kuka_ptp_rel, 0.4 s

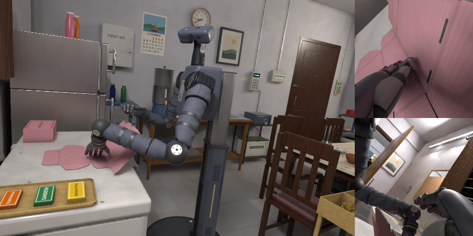R joints 11 23 -21 112 109 -64 -67, 383 9 1023, -3 83 -56, -2 56 83, 96, tips 14 -11 123, 21 106 124, 4 106 125, -13 107 122, -28 104 102. L joints 19 33 -16 95 64 -84 -55, 489 226 845, 0 5 -100, -29 96 5, 30, tips 56 -104 74, 27 -144 97, 5 -154 102, -18 -144 97, -40 -121 87. Torso joints 743. Base. Camera 313 1218 1281, -15 -97 -19, -99 13 10

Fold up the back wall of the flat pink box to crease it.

R: PTP_REL {A1 -4.62, A2 7.37, A3 1.15, A4 2.94, A5 -1.82, A6 -3.33, A7 -1.37}
R: SET_thumb({thumb_x 1.2, thumb_y -0.7, thumb_z -0.4})
L: PTP_REL {A1 -0.05, A2 0.00, A3 -0.03, A4 0.22, A5 -0.09, A6 -0.03, A7 0.17}
L: GRIP(15.0)
